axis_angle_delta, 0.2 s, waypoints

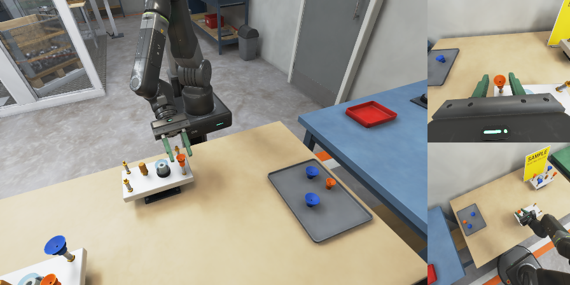R 474 -198 1018, 85 -1 -53, -1 -100 0, 44. Base. Camera 960 -266 1479, -71 25 -66, 39 92 -6

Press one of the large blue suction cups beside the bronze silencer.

position: 0.7 2.3 2.7; rotation: 0.08 0.03 1.00 0.8
base: 0.0 0.0 0.0
